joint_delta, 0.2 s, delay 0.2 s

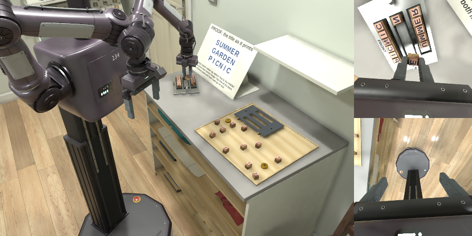R joints 160 21 -114 125 -51 55 -160, 306 -29 426, 0 0 -100, 0 -100 0, 110. L joints 60 129 -119 91 -36 18 -20, -12 660 88, 0 0 -100, 97 25 0, 23. Torso joints 819. Base. Camera 887 -610 1004, -48 62 -62, 81 59 -4

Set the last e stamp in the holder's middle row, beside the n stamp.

R500501499501500500499500 L578474430354481558649492 B500500500
